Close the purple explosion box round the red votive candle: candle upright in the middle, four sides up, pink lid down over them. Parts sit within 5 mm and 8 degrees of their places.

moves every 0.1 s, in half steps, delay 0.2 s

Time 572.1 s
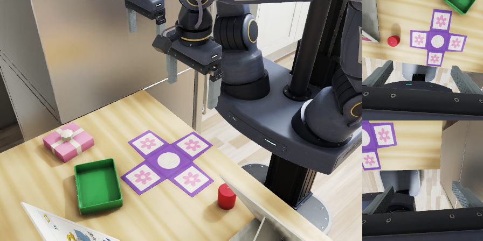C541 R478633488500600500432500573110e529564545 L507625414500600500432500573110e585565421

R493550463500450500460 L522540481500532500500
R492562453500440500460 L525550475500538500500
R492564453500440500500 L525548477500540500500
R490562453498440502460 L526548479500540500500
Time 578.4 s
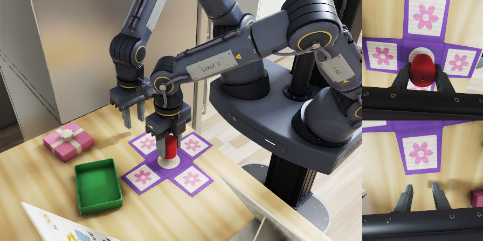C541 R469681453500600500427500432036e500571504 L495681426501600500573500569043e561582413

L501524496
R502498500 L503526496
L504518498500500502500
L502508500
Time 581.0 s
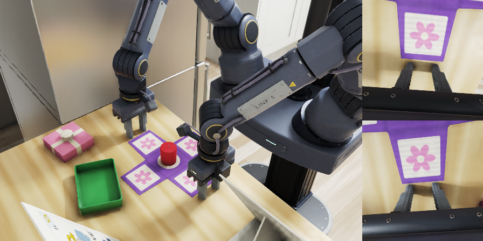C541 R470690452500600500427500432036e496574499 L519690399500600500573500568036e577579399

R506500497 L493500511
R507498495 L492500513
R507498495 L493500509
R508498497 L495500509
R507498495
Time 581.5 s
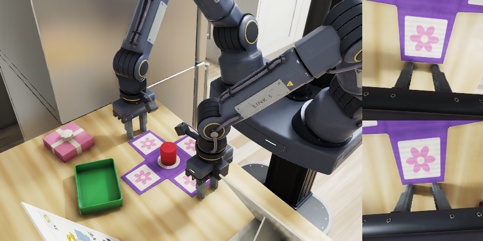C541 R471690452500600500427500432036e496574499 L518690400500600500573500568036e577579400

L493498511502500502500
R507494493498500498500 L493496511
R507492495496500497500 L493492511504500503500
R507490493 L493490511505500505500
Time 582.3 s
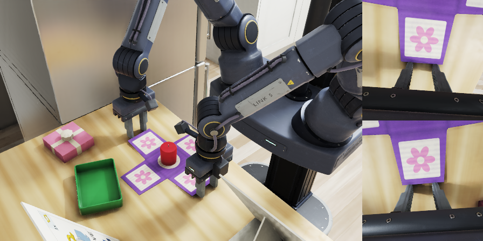C541 R471688452501600499426500432036e497573500 L518688401500600501573499568036e577578400

R502488500 L500488500
hold
hold
hold
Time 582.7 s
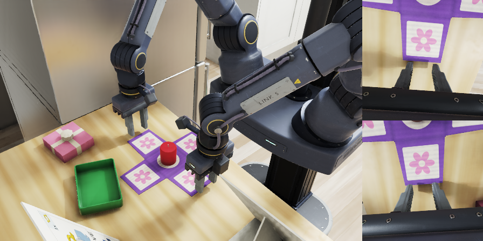C541 R472686451504600496427500432036e497573503 L517686402497600504574500568036e580577399

R495508509505500505500 L511506493496500497500
R490516513507500509500 L516514486491500493500
R495520509 L513522488493500495500
R500522504502500502500 L504522498
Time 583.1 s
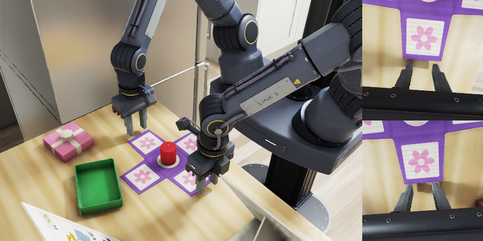C541 R471687452502600498427500432036e497573502 L519687400498600502573500568036e580578399

R502514502 L502514502
hold
hold
R504502500 L497502508
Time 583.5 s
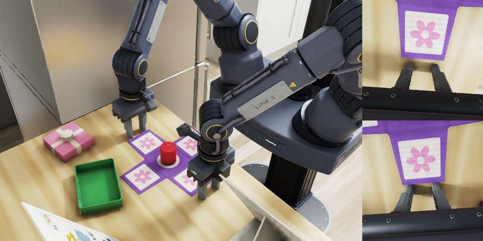C541 R470690452500600500427500432036e496574500 L519690399500600500573500568036e578579399

R504500500 L492500513
R506498497 L490500515500500500500
L493500511
R507500495 L497500508
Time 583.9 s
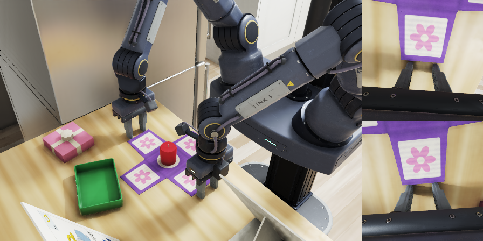C541 R470690452500600500427500432036e496574500 L518690401500600500573500568036e577579399

R509498493 L495500509
R509496493 L495498509502500502500
R509494493 L495496509
R509492493496500497500 L495492509504500503500
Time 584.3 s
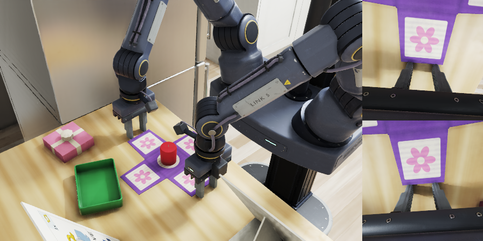C541 R470690452500600501427500432036e496574499 L518690401501600499573500568036e576579400

R509490493 L493488509505500505500
R507488493496500497500 L493486509507500505500
R507486493493500495500 L495486509507500505500
R507484493493500495500 L495484509507500507500
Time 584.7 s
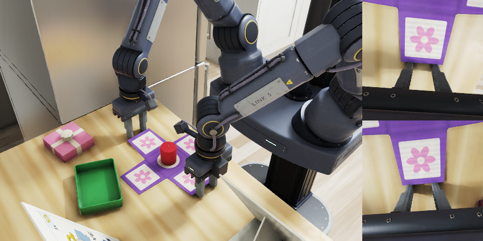C541 R470688452500600500427500432036e497574500 L518689401500600500573500568036e577578400

R507484495493500495500 L495484507
R507490495 L497488506504500503500
hold
hold
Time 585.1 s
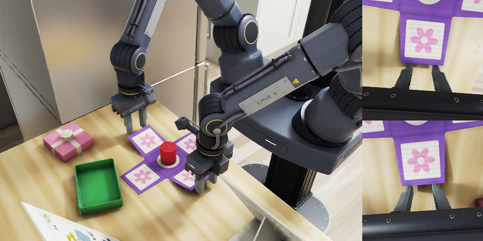C541 R471686452503600496427500432036e497573503 L517686401497600504573499568036e579578399

hold
R505488495496500497500 L497488506503500506500
R507478495493500493500 L497478508507500507500
R511470491489500491500 L493472511509500509500
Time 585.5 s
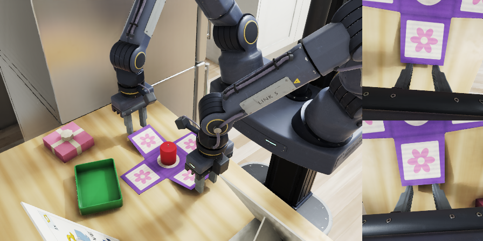C541 R471685452504600496427500432036e497573503 L517685402497600504573499568036e580577399

R513468488489500489500 L490468513511500511500
R516466484489500489500 L486466518512500513500
R522468479489500489500 L482468520512500513500
R525470475486500488500 L479470525514500512500
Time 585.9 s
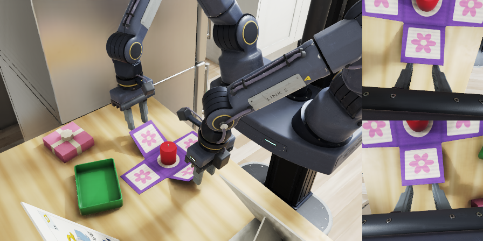C541 R473679450511599489427500432036e497572508 L515679404490599511573500568036e585576398

R527474472486500488500 L475474529514500512500
R529482472486500488500 L474480532514500512500
R531486470486500488500 L472486532514500512500
R529492470486500488500 L473494530514500512500
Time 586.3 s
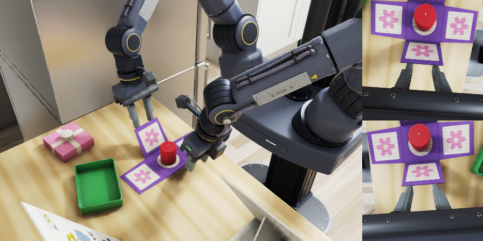C541 R479673443520596479427500432036e498571512 L510673410480595522573500568036e588576396

R529498470486500488500 L475498529511500511500
R527502474 L477502527509500507500
R523502477496500497500 L479502525
R522502481 L485502522
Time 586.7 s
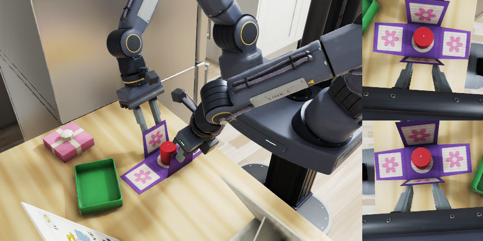C541 R484673438528592471427500432036e496572512 L505673416474592529573500568036e587578394

R517502488 L488502516
R511500493 L493502509
L499500504500500502500
L502498502
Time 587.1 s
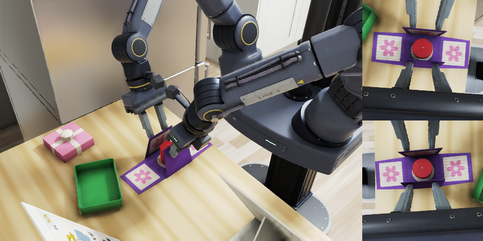C541 R487673434528591470427500432036e495573510 L501673420473592530573499568036e583579395

hold
L502500500
hold
R495500509 L509498493
R482498520 L523496477
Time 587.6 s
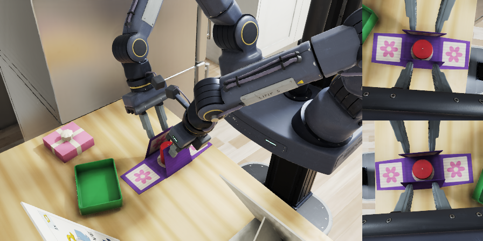C541 R488673434528591470427500432036e495573510 L501673420472591530573500568036e583579394

R468496536502500504500 L538496463498498498500
R458494548507500507500 L549496454493498493500
R458492550509500509500 L549494454491500491500
R465490541509500509500 L537490461491500491500
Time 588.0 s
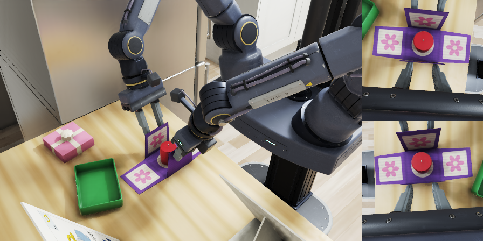C541 R484673438527592471427500432036e495573512 L505673415473592529573500568036e587578393

R488488536511512507500 L514486464491488489500
R525484535515536504500 L478484467494464487500
R551482536514552502500 L453484466498446486500
R561484537514560500500 L447486464500440486500
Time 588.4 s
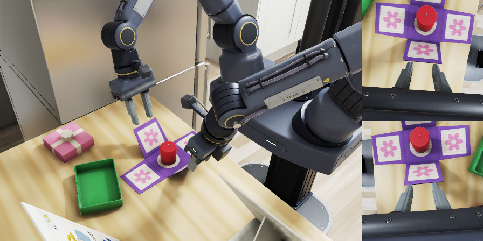C541 R477671447521595476425501434036e498571515 L512671406478595523570499571036e592575395

R561490533514562498500 L445488467498440486477
R562496525514560498500 L446494472499440488500
R563504516514560498500 L445502481499440488500
R564512508514560500500 L446510489498440486500
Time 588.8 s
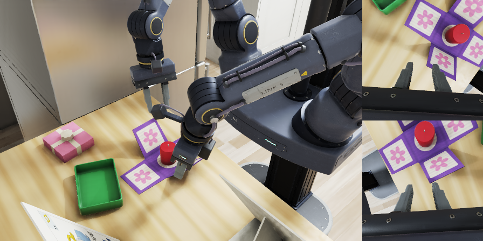C541 R488668454512597480404505471036e510564522 L501668399481597513535494593036e582576399

R564518498514560500500 L445518497498440486500
R565524492514560498500 L446524503499440488500
R567528490514560498500 L446528507499440488500
R565528490512560499500 L447530509499440488500
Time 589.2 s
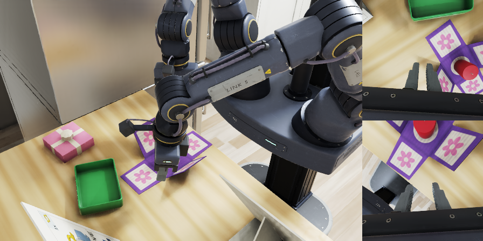C541 R502671456504599486401506515036e515562522 L489671396487599505490493599013e567581405

R565530490512560499500 L449534510499442488500
R559534491512554499500 L455538510499448490500
R549536492510544499500 L463538509499458492500
R528532495504524500500 L480532502500476496500
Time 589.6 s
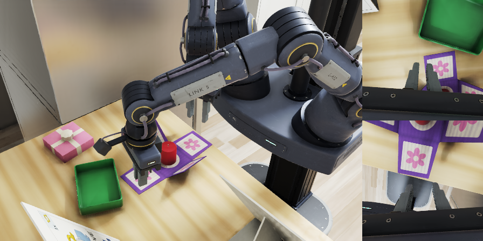C541 R515677454500600495417503556036e517562511 L477677397496600501448497586013e552592412

R514528498502510500500 L492528503
R506526499500504500500 L500526500500498500500
R502526500 L502528500
R500526500 L502526500
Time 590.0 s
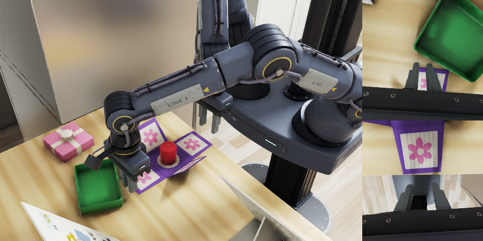C541 R522685452500600500431500573036e519563497 L472686398500600500432500573013e544602415

R502520500 L504520501
R502508500
hold
hold
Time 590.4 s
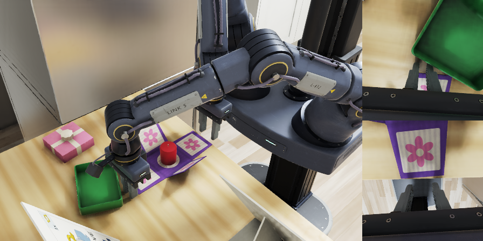C541 R522690452500600500432500573036e518565493 L472690398500600500431500573013e543603415

hold
hold
R502500500
R502500498
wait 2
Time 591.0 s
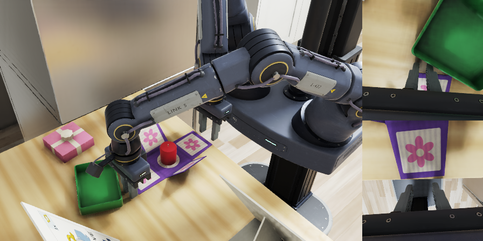C541 R522690452500600500432500573036e518565493 L472690398500600500431500573013e543603415

hold
R500498500 L506504503
R500500498 L511504507
R498500496 L513502510
R498498496 L514502512
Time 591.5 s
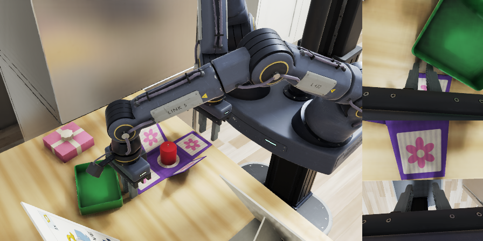C541 R522690452500600500432500573036e518565493 L472690398499600500431500573013e543603415

R498498498 L511502509
R498500498 L509502507
R498500496 L509502507
R495498495 L509502509
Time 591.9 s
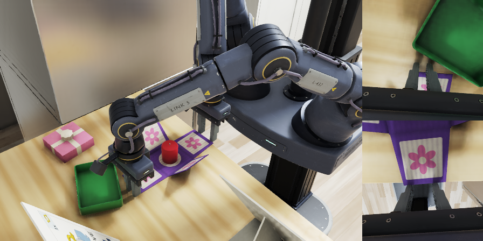C541 R521690451500600500431500573036e518565492 L473690399499600500431500573013e544601415

R495496495 L509500509
R497494494 L509498509
R497492494497502504500 L509496509503502496500
R497490492495502505500 L509492509505502495500
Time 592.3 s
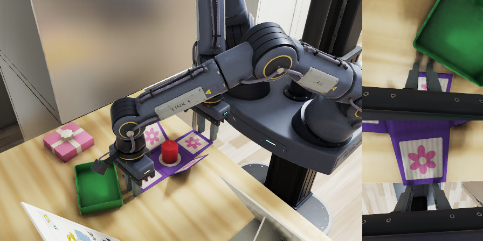C541 R521690451501600501431500572036e517565492 L474690399499600499431500573013e545600416

R495488493495502505500 L507490509505500495500
R495486493495502505500 L507488509505500493500
R495484493493502507500 L507488509505502493500
R498484496 L507486505505502493500
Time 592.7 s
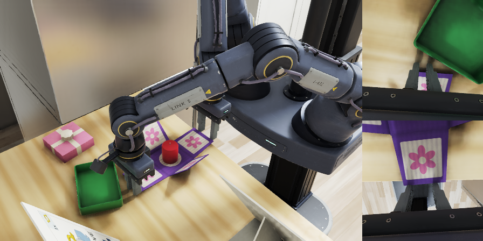C541 R521688451499600499431500573036e519564495 L474688400501600501431500573013e544600415

R502490502497500504500 L502486502
L502494502
hold
hold
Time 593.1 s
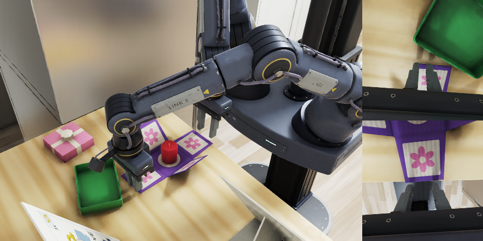C541 R520686450496600496432500573036e520563497 L475686401504600504432500573013e544601415

R516502496505500495484 L489502495497498504507
R529504492509500491500 L479508491493498509500
R523510493 L483512492
R510514497502498498500 L496514499497500504500
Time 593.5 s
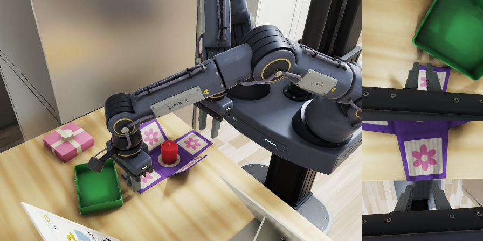C541 R522686450498600498432500573036e520563496 L473686400502600502431500573013e544601415

R504516500 L502514502498500502500
R502514502500500500500 L502514502
R500508502 L502508500
R500502500 L502506500
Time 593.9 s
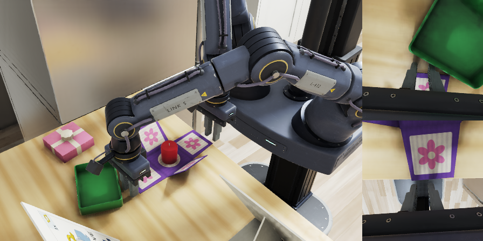C541 R524690449500600500431500572020e520565491 L471690399500600500431500573020e543602416

hold
hold
L504506503
R500500498 L509504505
R498498496 L511504509
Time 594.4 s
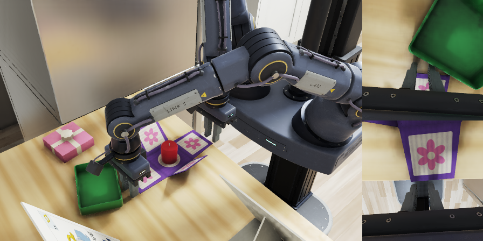C541 R524690449500600500431500573020e519565490 L471690399500600500431500572020e543603416

R496498497 L511504511
L511504511
R498500498
R498496496 L509502507
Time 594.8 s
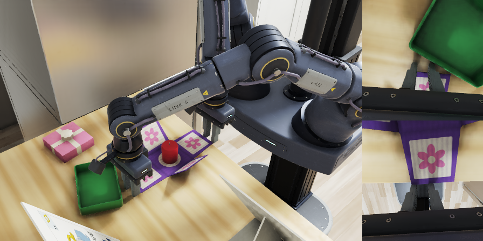C541 R523690448500600500431500573020e519565490 L472690400499600499431500573020e544601416

R498494496498500502500 L509498507504500498500
R498492496496500502500 L509496507503500496500
R497490494495500505500 L507492507503500496500
R497490494 L507492509503500496500
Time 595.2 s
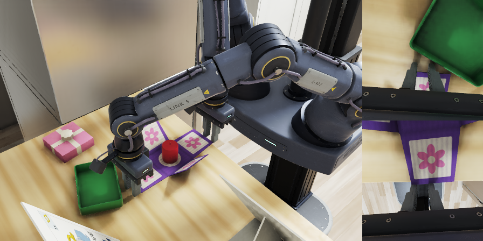C541 R523690449500600501431500572020e519565490 L473689400499600500431499572020e544600416

R497488494495500505500 L507490509505500495500
R497484494495500505500 L507488509507500493500
R497484494493500507500 L507486507505502493500
R497490494 L507490507503502496500
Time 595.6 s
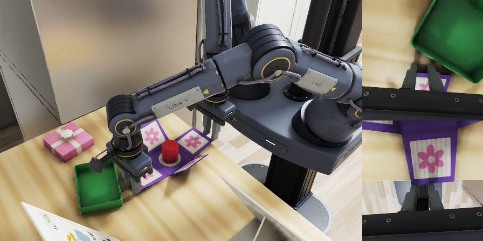C541 R523688448498600498431500572020e520564492 L473687401501600502431500572020e544601416

hold
hold
hold
R498488496496500502500 L507492505505500495500
